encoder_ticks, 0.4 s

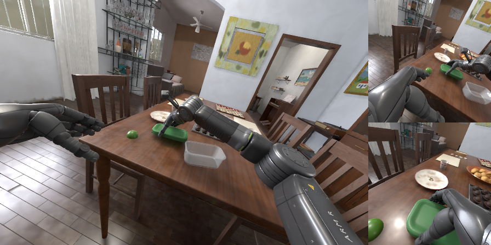R joints 131 43 -94 73 69 -62 78, 804 -283 42, 28 33 -90, 82 -57 5, 93, tips 15 -11 123, 21 97 125, 4 97 126, -13 96 122, -28 105 102. L joints 147 40 -99 110 83 -34 103, 599 -27 144, -3 -82 -57, -100 3 0, 96, tips 16 12 123, 21 -105 124, 4 -106 125, -13 -107 122, -28 -105 102. Torso joints 30. Camera 322 -49 326, 75 -53 -39, -47 -85 24
3542,2536,980,2877,2831,1346,2939,93,15,-11,123,21,97,125,4,97,126,-13,96,122,-28,105,102,3716,2507,916,3303,2988,1660,3220,96,16,12,123,21,-105,124,4,-106,125,-13,-107,122,-28,-105,102,30

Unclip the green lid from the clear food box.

3538,2545,949,2897,2823,1374,2965,82,15,-12,123,21,98,125,4,98,126,-13,97,122,-28,105,102,3718,2505,919,3300,2995,1659,3214,96,16,12,123,21,-105,125,4,-107,125,-13,-107,122,-28,-105,102,29
